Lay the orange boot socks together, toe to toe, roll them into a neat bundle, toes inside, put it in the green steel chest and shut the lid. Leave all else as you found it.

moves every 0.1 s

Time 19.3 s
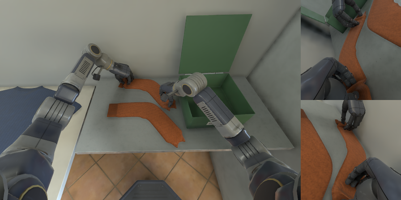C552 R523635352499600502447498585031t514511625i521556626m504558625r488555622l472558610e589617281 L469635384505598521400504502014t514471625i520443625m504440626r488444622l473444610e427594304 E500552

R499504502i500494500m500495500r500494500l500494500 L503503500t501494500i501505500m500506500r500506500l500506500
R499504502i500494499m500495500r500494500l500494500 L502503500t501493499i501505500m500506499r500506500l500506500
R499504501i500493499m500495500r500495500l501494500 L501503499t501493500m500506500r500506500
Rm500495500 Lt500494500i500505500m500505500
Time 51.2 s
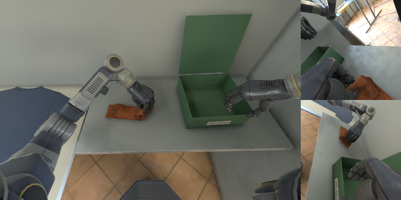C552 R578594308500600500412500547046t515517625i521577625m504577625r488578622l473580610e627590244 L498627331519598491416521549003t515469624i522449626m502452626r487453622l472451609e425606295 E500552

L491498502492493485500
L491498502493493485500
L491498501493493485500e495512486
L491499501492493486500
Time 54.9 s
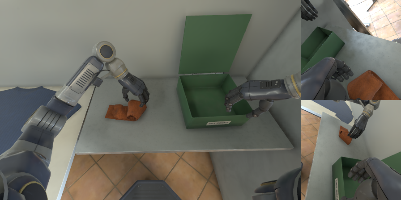C552 R578594308500600500412500547046t515517625i521577625m504577625r488578622l473580610e626590244 L486619337493600502406493533053t515487625i521419625m504419625r488419621l473417609e419598297 E500552

hold
hold
hold
L510509493502503504500t500495500i500505500m500505500r500505500l500506500
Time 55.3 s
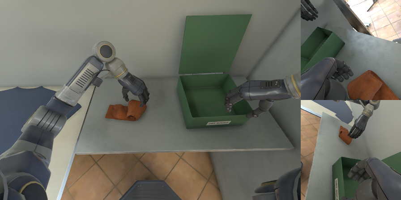C552 R578594308500600500412500547046t515517625i521577625m504577625r488578622l473580610e627590244 L486619337493600502406493533053t515487625i521419625m504419625r488419621l473417609e419598297 E500552

L518519487504507508500
L515527489504508509500i500505500m500505500r500505500l500506500
L508530494504507508500t500496500i501505500m500505500r500505500l500506500
L503526497504506507500t500496500i501505500m500505500r500505500l500506500
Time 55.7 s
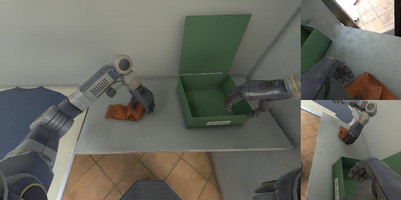C552 R578594308500600500412500547046t515517625i521577625m504577625r488578622l473580610e626590244 L492632333480597509412478542040t515482625i521426625m504427625r488426621l472426609e424600298 E500552

L500518498503504505500t500496500i500505500m500505500r500505500l500505500
L499509499502502504500t500495500i500505500m500505500r500505500l500505500
L500503499502501504500t499495500i500505500m500505500r500505500l500505500
L499502499502500504500t499494500i500505500m500505500r500505500l500505500
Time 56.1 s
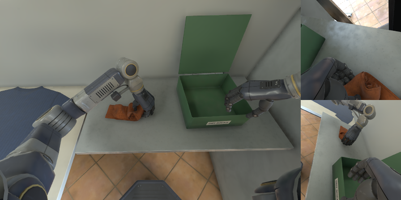C552 R578594308500600500412500547046t515517625i521577625m504577625r488578622l473580610e626590245 L492635333473595514415470544032t515479625i521432625m504433625r488432621l472432609e425600299 E500552

L499502500502500504500t499493499i500505500m500505500r500505500l500505500e500495504
L499502499503500505500t500492499i500505500m500505500r500505500l500505500
L499502499503500506500t500497499i500505500m500505500r500505500l500505500
L499502499504500507500i500505500m500505500r500505500l500505500
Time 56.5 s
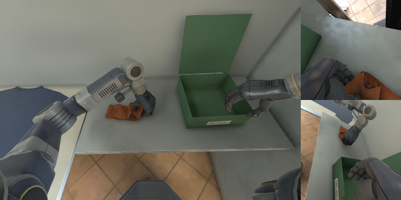C552 R578594308500600500412500547046t515517625i521577625m504577625r488578622l473580610e627590245 L492634333465592518418461543023t515477625i521439625m504439625r488438622l472439609e426598301 E500552

L499502499504500508500i500505500m500505500r500505500l500505500
L499501499505499510500i500505500m500505500r500505500l500505500
L500501499507500512500i500505500m500505500r500505500l500505500
L500502498508500515500i500505500m500505500r500505500l500505500
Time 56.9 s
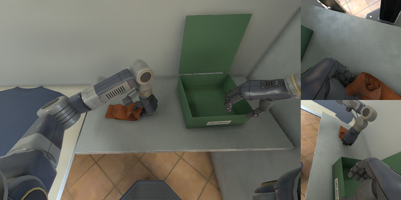C552 R578594308500600500412500547046t515517625i521577625m504577625r488578622l473580610e627590244 L492635333451583526426444538018t515478624i521444626m504445626r488444622l472445609e430595304 E500552

L500501498508500514500i500506500m500506500r500505500l501505500
L498499499503499505500i500506500m500505500r500505500l501505500
L496496500498498495500i500507499m500505500r500505500
L494493500495498488500t500490499m500502499r500505500
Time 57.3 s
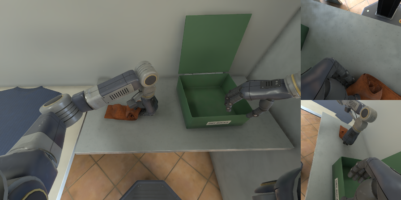C552 R578594308500600500412500547046t515517625i521577625m504577625r488578622l473580610e626590244 L491634333448581526427441536013t515478625i522450626m504450626r487451622l473450609e432593306 E500552

L494492500493497485500t502476495i498511496m500505497l500501500
L494491500492497484500t504464488i498517492m501509495
L495491501493497483500t504462485i498520490m501511494e483508489
L494492501493497483500i499521490
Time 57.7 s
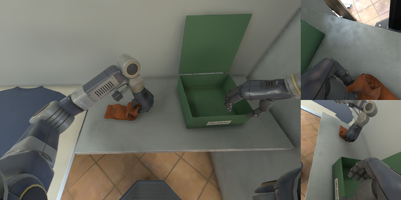C552 R578594308500600500412500547046t515517625i521577625m504577625r488578622l473580610e627590244 L490630333469594515414465537007t515471624i520449626m507450626r487452622l472451609e425597301 E500552

L494492501493497483500
L493493501493496484500t504465485m498512494
L493493500493496484500i498523489
L493494500493496483500
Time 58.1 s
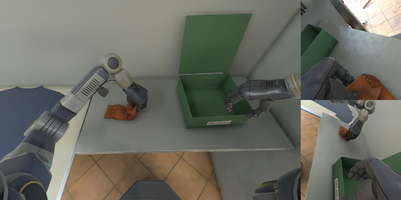C552 R578594308500600500412500547046t515517625i521577625m504577625r488578622l473580610e627590244 L488628334490599505407489535006t515470624i521448626m504450626r487452622l472451609e420603294 E500552

L492495500494496483500t504465485m501513493
L491495500495495484500
L490496500496494484500
L490497500496493483500
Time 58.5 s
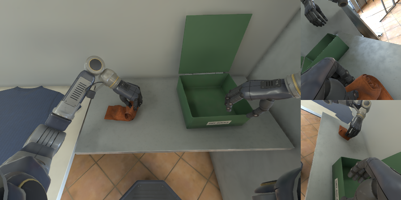C552 R578594308500600500412500547046t515517625i521577625m504577625r488578622l473580610e627590244 L485626334519598497405519527006t514470624i521448626m502450627r487452622l472451609e417610287 E500552

L490498500496493483500
L491498500497493484500t505465485
L491498500497493484500e500513480
L490498499496493483500e501513481
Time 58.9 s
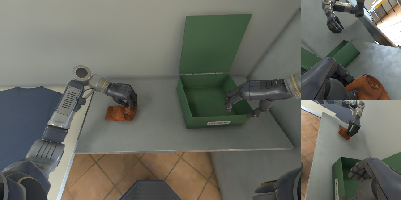C552 R578594308500600500412500547046t515517625i521577625m504577625r488578622l473580610e627590244 L482625334543590495411544515006t514470624i521448626m502450627r487452622l472451609e417617277 E500552

L490498499496493483500
L489499499497492485500
L488500499498490487500
L487502499499487491500
